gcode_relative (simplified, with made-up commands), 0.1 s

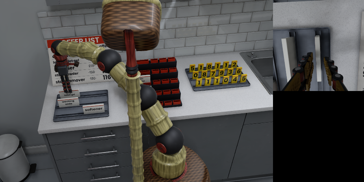R 741 280 88, 0 1 -100, 93 -36 0, 26. Base. Camera -664 486 1142, 70 -33 -63, -45 -89 -3

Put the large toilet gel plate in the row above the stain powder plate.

G91 G1 X0.4 Y-0.2 Z-7.9
